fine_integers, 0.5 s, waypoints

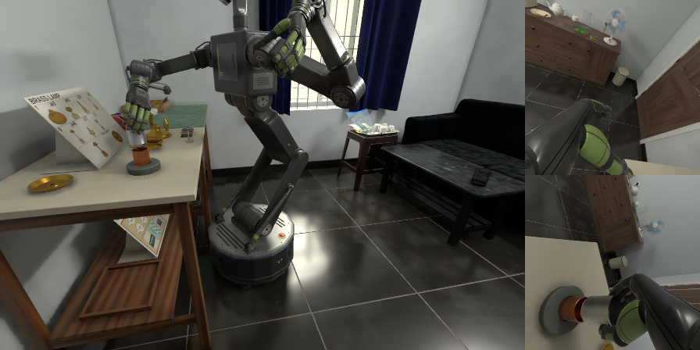R 514 60 937, 47 -1 -88, 0 100 -1, 48, tips 15 15 124, 21 78 125, 4 77 126, -13 71 122, -28 72 109. L 253 462 1162, 75 -32 -57, -17 -94 30, 96, tips 15 12 123, 21 -106 124, 4 -106 125, -13 -107 122, -28 -104 102. Base. Camera 678 989 1142, -55 -72 -42, -79 62 -1
51430,5966,93654,48,26539,-84,4767,1471,1473,12426,2088,7797,12531,398,7683,12573,-1264,7083,12197,-2799,7249,10920,25293,46250,116189,25116,-260,12084,9600,1503,1197,12309,2112,-10564,12424,399,-10618,12530,-1256,-10691,12154,-2815,-10436,10223,0,0,0

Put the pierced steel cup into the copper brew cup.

51480,5754,91246,65,26662,-40,3273,1519,3577,12029,2013,6546,12342,434,6738,12367,-1263,7054,12194,-2792,7234,10919,25293,46244,116186,25112,-262,12095,9600,1501,1195,12310,2112,-10562,12425,399,-10616,12531,-1257,-10692,12153,-2816,-10435,10223,-5,4,-1
